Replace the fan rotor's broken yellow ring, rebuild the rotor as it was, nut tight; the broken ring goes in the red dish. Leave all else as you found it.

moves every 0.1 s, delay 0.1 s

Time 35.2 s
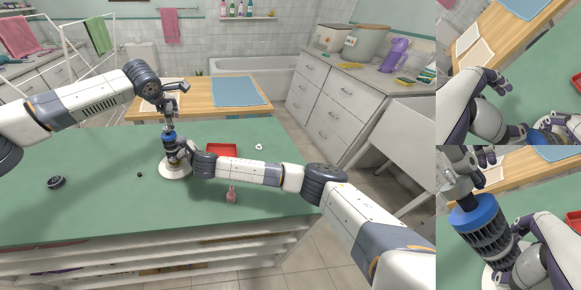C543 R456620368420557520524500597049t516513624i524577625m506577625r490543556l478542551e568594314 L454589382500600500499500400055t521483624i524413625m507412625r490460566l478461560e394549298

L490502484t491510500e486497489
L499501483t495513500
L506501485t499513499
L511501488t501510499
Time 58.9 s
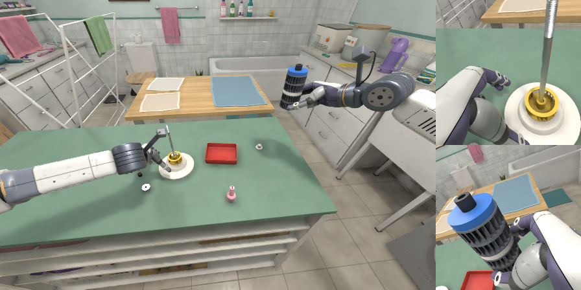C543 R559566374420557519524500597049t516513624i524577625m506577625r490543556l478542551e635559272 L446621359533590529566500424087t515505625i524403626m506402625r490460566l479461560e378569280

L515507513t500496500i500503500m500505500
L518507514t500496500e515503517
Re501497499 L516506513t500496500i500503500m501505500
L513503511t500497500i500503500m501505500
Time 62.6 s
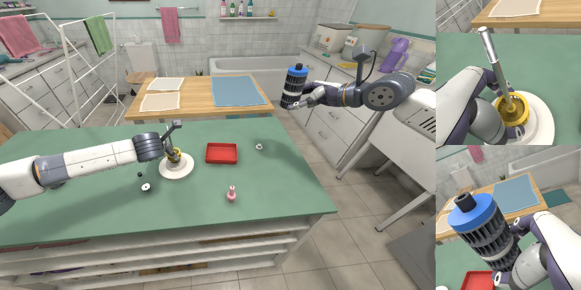C543 R558565374420557519524500597049t516513624i524577625m506577625r490543556l478542551e635558272 L455618367533590529566500425049t515486624i524422625m507422625r490459556l478459551e386569289

L500457499r500498499
L500455499
L500454500e500478502
L500453500e500476502
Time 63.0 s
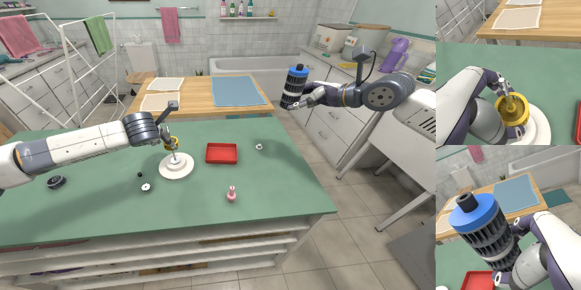C543 R558566374420557519524500597049t515513624i524577625m506577626r490543556l478542551e635558272 L455602367533590529566500425049t515486624i524422625m507422625r490457556l478458551e385562289

L501452500e500476501
L501453500
L503456501
L510461503
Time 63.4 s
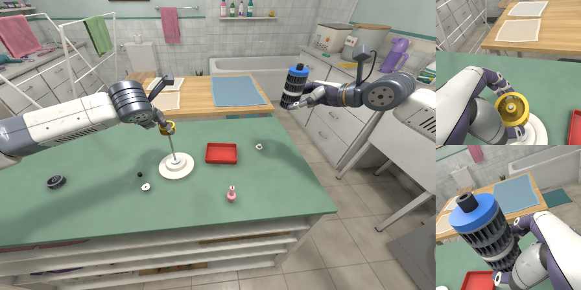C543 R558566374420557519524500597049t515513624i524577625m506577626r490543556l478542551e635558272 L455584367533590529566500425049t515486624i524422625m507422625r490457556l478458551e385553290

L519467506500501500500
L529476509499501501500
L536485512499502502500e531486522
L546493516499502502500e540489526
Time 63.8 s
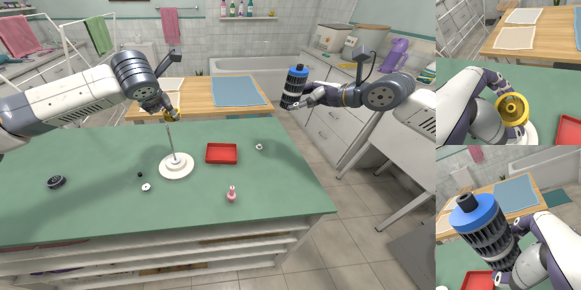C543 R558566374420557519524500597049t515513624i524577625m506577626r490543556l478542551e635558272 L465572370532591527564500424049t515486624i524422625m507422625r490457556l478458551e394546297

L551500518499502502500e545491526
L550508517499502502500
Rt503523496m499489497 L545515515499502502500
L538527512498502502500
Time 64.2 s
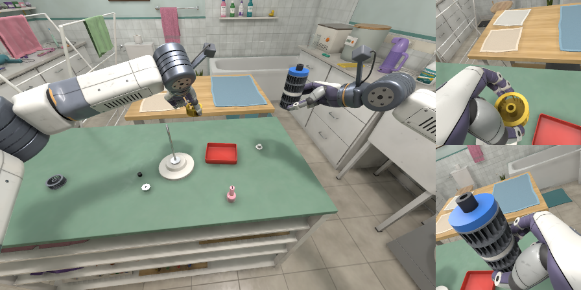C543 R558566374420557519524500597049t515513624i524577625m506577626r490543556l478542551e635558272 L481573376531592525563501422049t515486624i524422625m507422625r490457556l478458551e407544305

L532537511499502502500
L525545509499502502500e523519509
L521550507499503502500e519522507
L519553506e517522505
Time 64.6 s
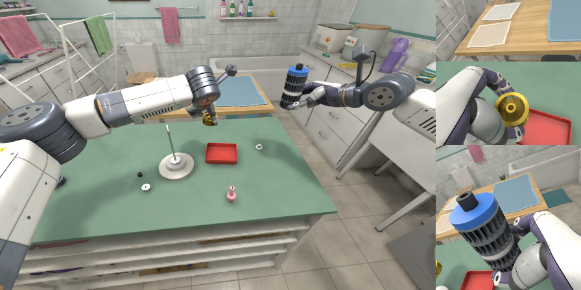C543 R558566374420557519524500597049t516513624i524577626m506577625r490543556l478542551e635558272 L493588380528593522560500420049t515486624i524422625m507422625r490457556l478458551e420550310

L519555506499502502500
L518553506499502502500
L517550506498502502500
L515543505499502501500
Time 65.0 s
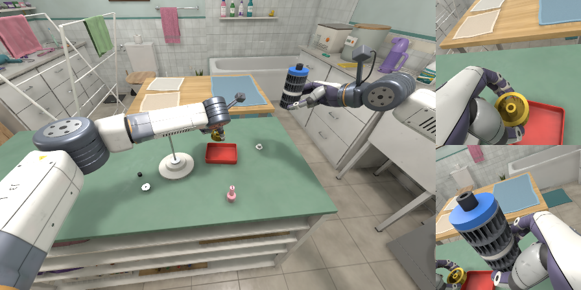C543 R558566374420557519524500597049t516513624i524577626m506577625r490543556l478542551e635558272 L500608383527594519558500418049t515486624i524422625m507422625r490457556l478458551e427559312

L513537504499502501500
Rt501523496 L509525503e512511500
L505516502e509504501
L502506501e504499501
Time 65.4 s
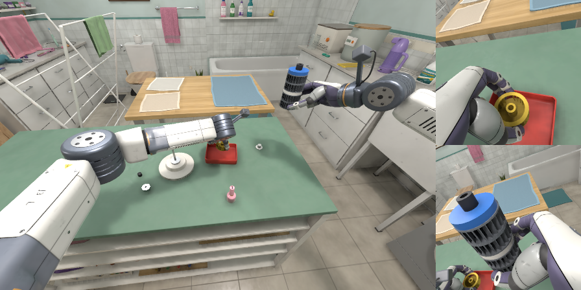C543 R558566374420557519524500597049t516513624i524577626m506577625r490543556l478542551e635558272 L505622384526595518556500417049t515486624i524422625m507422625r490457556l478458551e434567313

Le500500500
hold
hold
hold
L500503500
